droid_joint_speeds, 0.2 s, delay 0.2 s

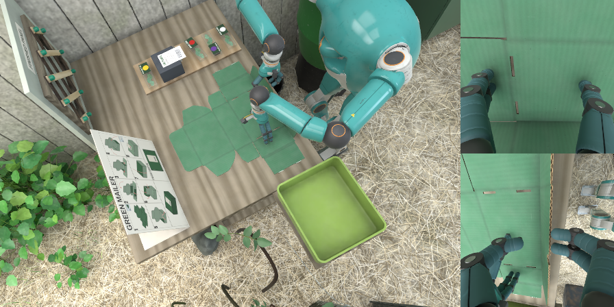R joints 122 51 -84 116 -86 81 91, 435 -38 86, 16 0 -99, -99 -2 -16, 37, tips 0 -28 130, 12 26 131, -12 26 131. L joints 99 46 -67 91 -95 92 -25, 531 83 17, 1 0 -100, -3 -100 0, 126, tips 0 74 146, 12 -73 147, -12 -73 147. Torso joints 412. Base. Camera 817 658 1254, -9 -39 -92, -89 45 -11

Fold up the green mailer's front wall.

[0.00, 0.00, 0.00, 0.01, 0.00, 0.00, 0.00, 0.71, 0.000, 0.000, 0.000, 0.000, 0.000, 0.000, 0.000, 0.000, 0.000, 0.00, 0.00, 0.00, 0.00, 0.00, 0.00, 0.01, 0.09, 0.000, 0.003, -0.005, 0.000, -0.003, -0.005, 0.000, -0.009, -0.001, 0.000, 0.000, 0.000, 0.00]
